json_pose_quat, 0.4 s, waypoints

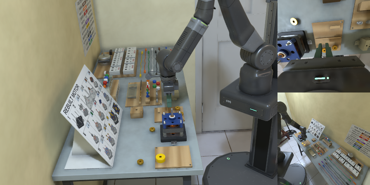R 421 -232 76, 0 0 -100, -72 -69 1, 11. Base. Camera 1355 616 826, -58 -66 -47, -71 70 -9
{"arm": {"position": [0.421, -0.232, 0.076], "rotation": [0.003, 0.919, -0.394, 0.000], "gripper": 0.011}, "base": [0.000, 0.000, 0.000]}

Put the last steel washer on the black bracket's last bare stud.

{"arm": {"position": [0.491, -0.124, 0.158], "rotation": [0.002, 0.919, -0.394, -0.001], "gripper": 0.007}}
